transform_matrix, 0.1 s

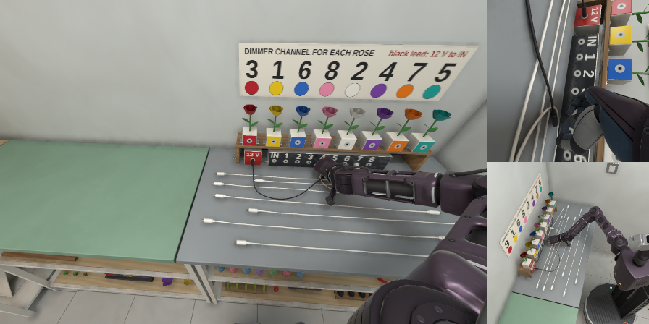R 452 -516 30, 20 -69 -69, 97 25 3, 9, tips 14 24 90, 15 55 92, 6 37 62, -8 34 55, -18 32 50. Base. Camera 126 -36 542, 67 -29 -68, -39 -92 0
matrix: -0.148 0.968 0.201 0.452 0.679 0.247 -0.691 -0.516 -0.719 0.034 -0.695 0.030; gripper: 0.009; thumb: 0.014 0.024 0.090; index: 0.015 0.055 0.092; middle: 0.006 0.037 0.062; ring: -0.008 0.034 0.055; little: -0.018 0.032 0.050
base: 0.000 0.000 0.000

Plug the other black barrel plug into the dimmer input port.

matrix: -0.112 0.979 0.171 0.458 0.685 0.201 -0.700 -0.526 -0.720 0.039 -0.693 0.012; gripper: 0.002; thumb: 0.015 0.028 0.089; index: 0.015 0.051 0.090; ring: -0.008 0.034 0.054; little: -0.018 0.033 0.049
